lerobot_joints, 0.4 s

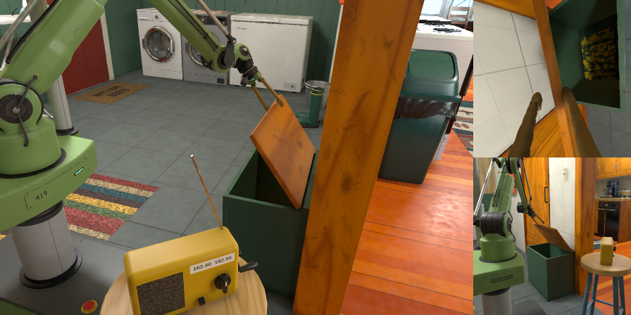R joints -58 44 132 -37 68 -26, 633 667 705, 65 1 -76, -76 0 -65, 45. Torso joints 26. Camera 862 -615 1141, -26 85 -46, 95 31 3
{"j1.pos": -57.5, "j2.pos": 43.7, "j3.pos": 132.3, "j4.pos": -36.7, "j5.pos": 68.4, "j6.pos": -25.7, "grip.pos": 46, "t1.pos": 26.0}

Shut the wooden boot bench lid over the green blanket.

{"j1.pos": -63.5, "j2.pos": 48.7, "j3.pos": 144.3, "j4.pos": -46.8, "j5.pos": 69.7, "j6.pos": -18.1, "grip.pos": 46, "t1.pos": 26.1}
